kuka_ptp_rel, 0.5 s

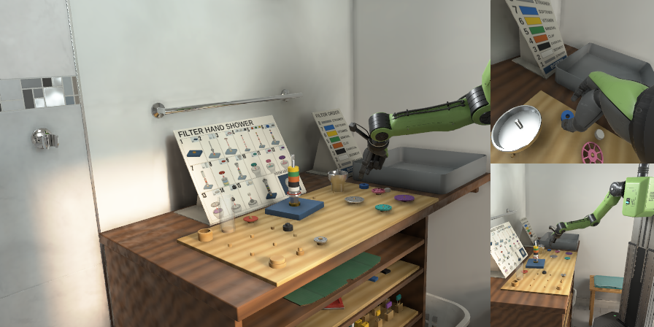R joints -2 42 83 -80 124, 403 -574 63, 34 -16 -93, -42 -91 0, 29, tips 15 16 124, 15 77 126, 6 43 74, -10 40 66. Torso joints 804. Base. Camera 513 914 427, 19 -96 -21, -98 -19 -6

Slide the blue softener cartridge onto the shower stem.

PTP_REL {A1 -2.55, A2 -0.11, A3 -2.23, A4 9.26, A5 -3.92}
GRIP(29.5)
